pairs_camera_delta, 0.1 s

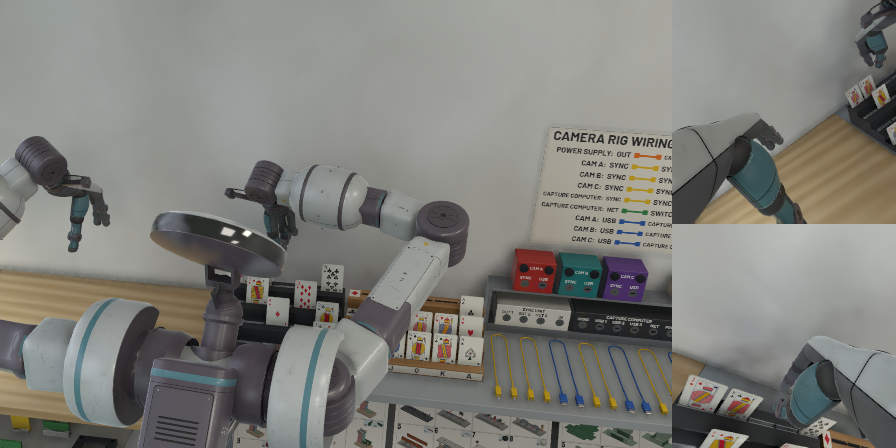R -144 63 1960, 2 93 37, 35 -36 87, 3, tips 22 42 153, 24 75 155, 9 54 93. L -593 19 1772, -4 90 43, -20 42 -89, 119, tips 21 14 152, 30 -130 154, 6 -130 154. Camera 1117, 4 -90 -44

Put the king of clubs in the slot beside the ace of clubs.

R: position x=-37 y=+7 z=+7 rotation rx=+0.6 ry=-0.1 rz=+0.3 grip=+1 thumb thumb_x=+0 thumb_y=+0 thumb_z=+0 index index_x=+0 index_y=+0 index_z=+0 middle middle_x=+0 middle_y=+0 middle_z=-1 | L: position x=+0 y=+0 z=+0 rotation rx=+0.0 ry=+0.0 rz=-0.1
